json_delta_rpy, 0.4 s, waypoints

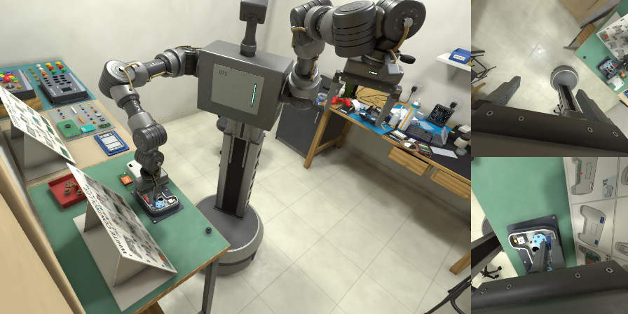R 549 -132 88, 0 0 -100, 89 -45 0, 9. L 481 410 617, 0 0 -100, 0 -100 0, 110. Camera 1126 328 914, -74 -21 -63, -37 92 12

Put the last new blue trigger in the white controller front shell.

{"right": {"position": {"x": -4.1, "y": -7.4, "z": -1.0}, "rotation": {"roll": -0.2, "pitch": 0.2, "yaw": 0.0}, "grip": 0.06}, "left": {"position": {"x": 0.6, "y": 1.3, "z": -0.6}}}
